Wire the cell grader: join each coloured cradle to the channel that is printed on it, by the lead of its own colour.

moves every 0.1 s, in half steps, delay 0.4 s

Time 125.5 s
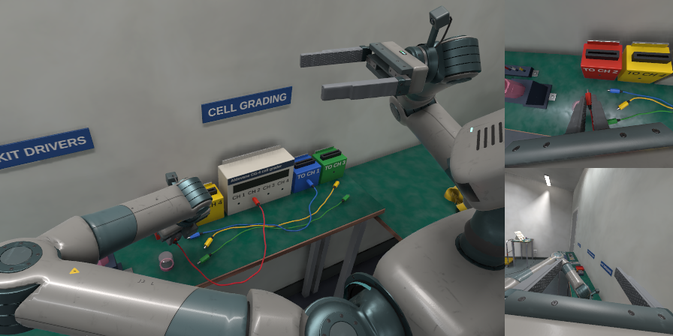C537 R527561397401507485485500599128e614609469 L452689414472589536579500562014e425608322

L493508521
L497502512
hold
hold
hold
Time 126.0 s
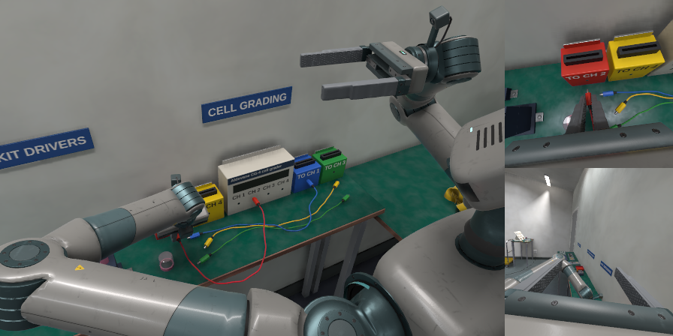C537 R527561397401507485485500599128e614609469 L452696422479589541588500547014e425610324

L498498508
L494498517
L491498523
L491498523
L492498519e504494519
L492498519
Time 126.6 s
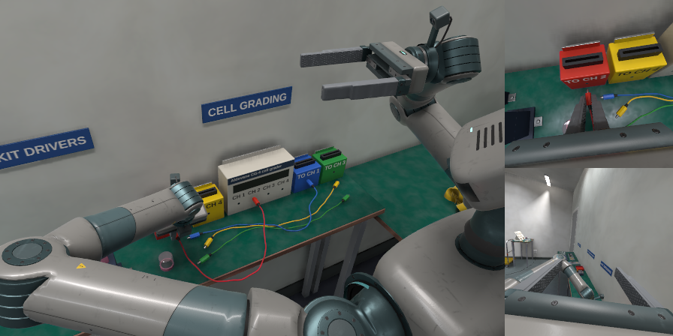C537 R527561397401507485485500599128e614609469 L451696423479589541588500547014e426610326

L488496524502500502500
L485498529505500503500
L486498528
hold
hold
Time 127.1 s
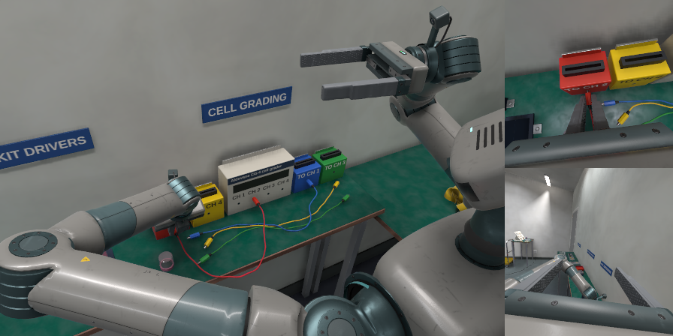C537 R527561397401507485485500599128e614609469 L449696428479589540588500547014e426609329

hold
L496498507503500503500
L503498495502500502500
L506498493
hold
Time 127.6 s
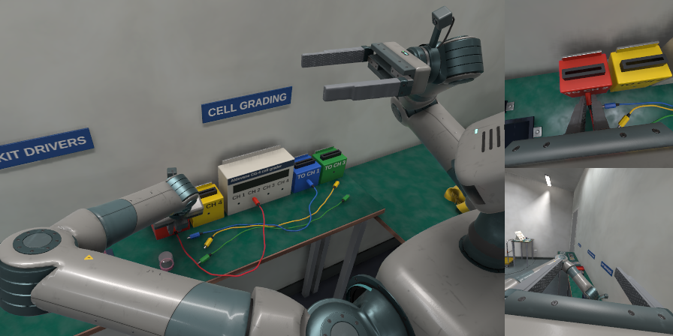C537 R528561396401507485485499599128e614610469 L448696429479589540589500546014e426610330

L505498495500500500500
L505498497
hold
hold
L505498497500500500515
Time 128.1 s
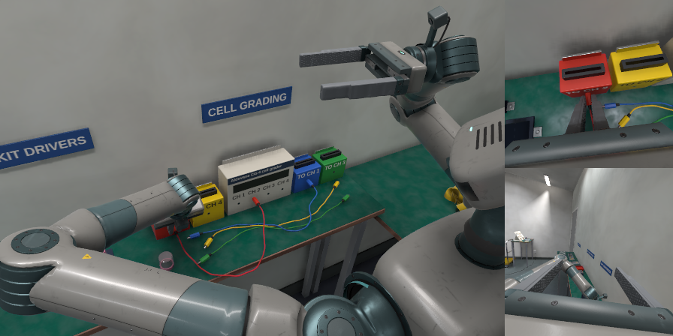C537 R527561398401507485485500599128e614609469 L448696429478589541588500547014e426610329

hold
hold
hold
hold
hold
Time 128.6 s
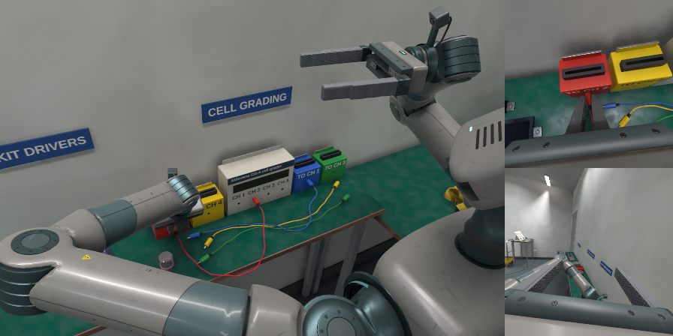C537 R527561397401507485485500599128e614609469 L448696428478589541588500547029e426610329

R495520505501498496493 L506486491
R483544513502496490481 L510470482e501482488
R468580524504494480500 L513444468
R456604531504492474488 L512426457500502500500
R451622536505490470500 L504406446500504500500
R447626535507490471487 L494396435500508500500
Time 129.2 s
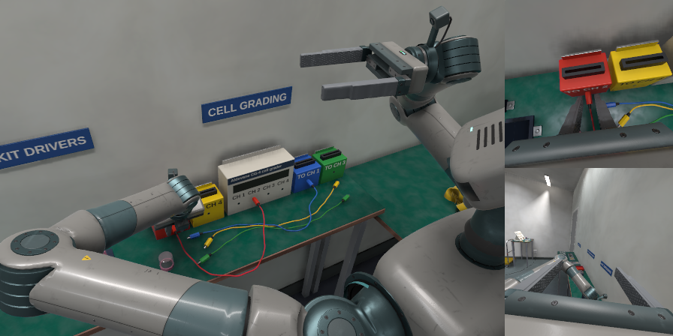C537 R527563397401508485485500599114e614611469 L449695428478589541588500547029e426609328

R447628537507490469500 L487390429500510500500e501474404
R447628537507490469488 L484388427500510500500e504478400
R447628537507490469500 L481390430500510500500e506484407
R449630538509490469487 L482398434500510500500e508492418
R446630539509490469500 L487420450
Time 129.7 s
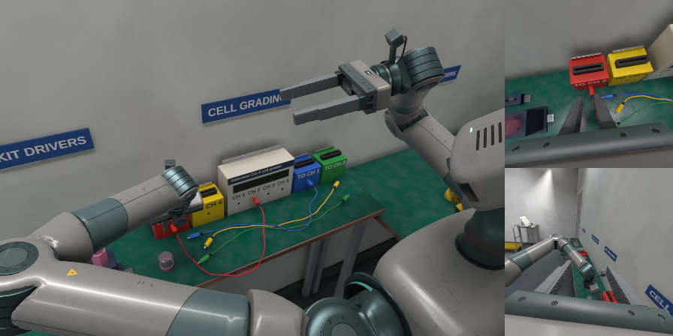C537 R517585404406526480479500598084e613626470 L449679418480589542590500544029e425604313

R446630539511490470488 L492444463
R446628539511490470500 L497470479
R446628539510490472488 L500484492
R447626537510490472500
R449628538511490470493
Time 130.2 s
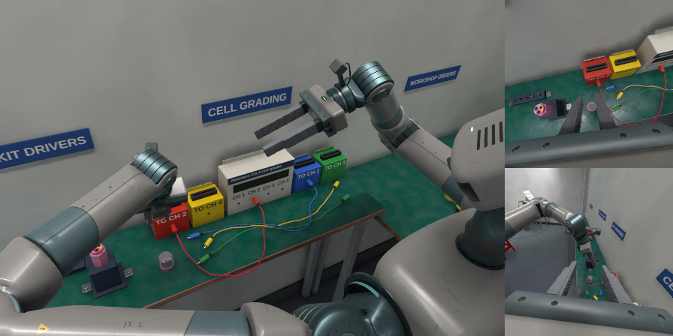C537 R505612412416547475471500596048e611637468 L445659405483588544592499538029e427602296

R447628537513490470500 L502498498500502500500
R447626537513490470496 L502498498
R446626539514490472500
R446626539514492472500
R446626539514492472500
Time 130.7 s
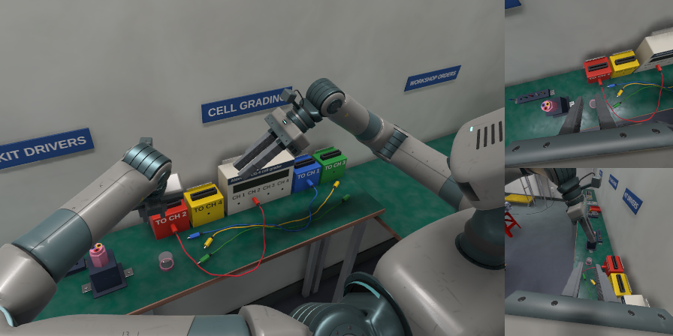C537 R493639421430566472464500593028e604642465 L445656403483588543592500538029e427602295

R446626539514492472500
R449624538514490474500
R452620532513490476500
R460606524513494480500
R468588515509496486500
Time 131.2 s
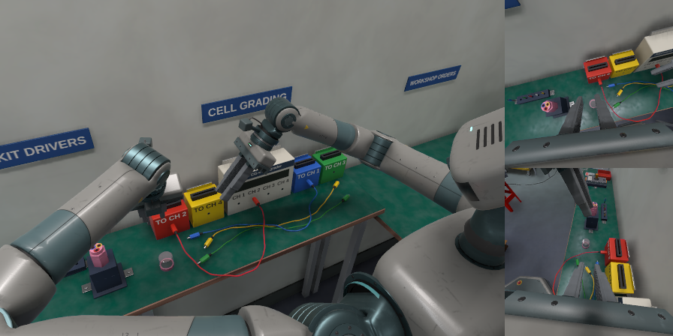C537 R481665429447581474457501590024e592644460 L444656403483589543593499537029e427602295

R480560506
R489538502
R498518500
R500506498
hold
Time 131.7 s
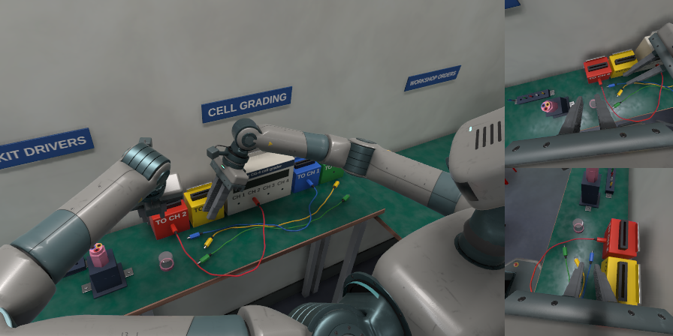C537 R472688435462590478452501588024e580646453 L444657403483589543593499537029e427602295

hold
hold
hold
R504496499
R505494497
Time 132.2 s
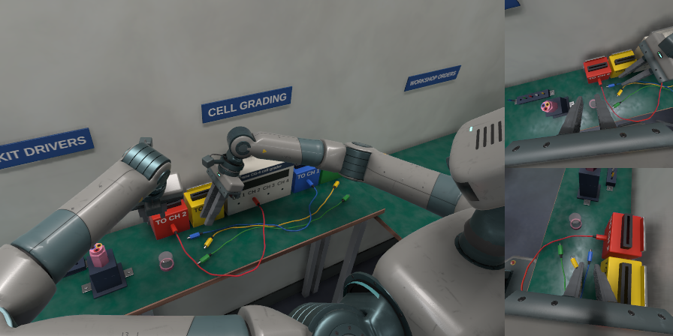C537 R471692435462590479452500588024e580647452 L444657403483588543593499537029e427602295

hold
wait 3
R486518491502502500500
R469540483
R457562474502504500500
R456566476
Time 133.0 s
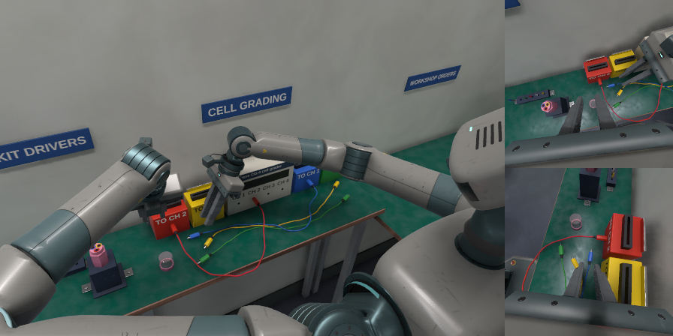C537 R471691434462590479452500588024e580647453 L444657403483589543593499537029e427602295

R467554480
R482536490
R493518494
hold
hold
